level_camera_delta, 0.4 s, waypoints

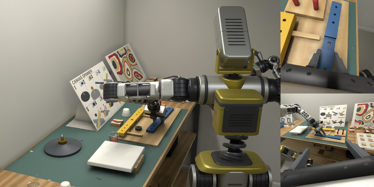R 530 602 1896, -94 34 -2, -6 -11 99, 110. L 112 848 1838, 23 82 53, 92 0 -39, 39. Base. Camera 877, 0 35 94, 100 -1 0

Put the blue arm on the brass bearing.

L496471497500500500461 B500500500
